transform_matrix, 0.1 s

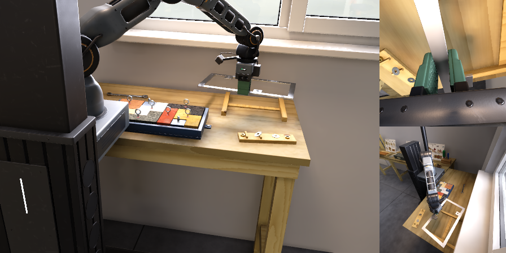R 407 -449 111, 0 -1 -100, 99 -15 0, 19. Base. Camera -794 -443 497, 90 14 -41, 17 -99 4
matrix: 0.150 0.989 -0.001 0.407 0.989 -0.150 -0.007 -0.449 -0.007 0.000 -1.000 0.111; gripper: 0.019
base: 0.000 0.000 0.000

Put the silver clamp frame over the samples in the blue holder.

matrix: 0.361 0.933 0.000 0.392 0.933 -0.361 0.002 -0.410 0.002 -0.001 -1.000 0.112; gripper: 0.000
